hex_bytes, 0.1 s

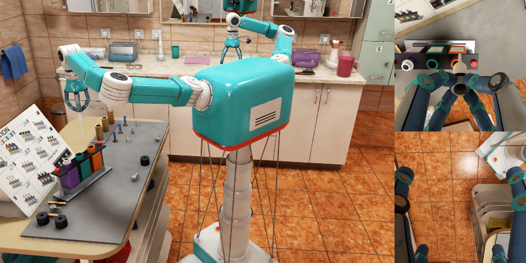R 191 548 1894, 0 100 0, -78 0 -63, 126, tips 0 -73 123, 72 0 123, 0 72 123, -72 0 123. L -466 561 1262, 0 100 0, -30 0 95, 14, tips 0 14 122, 14 0 122, 0 -14 122, -14 0 123. Base. Camera 868, 0 47 88, 100 0 0

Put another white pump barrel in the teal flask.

8008008008008008000008008008008008008008008008008008008008526C9813800800800FFF800800800800800800800800800800800800800800800
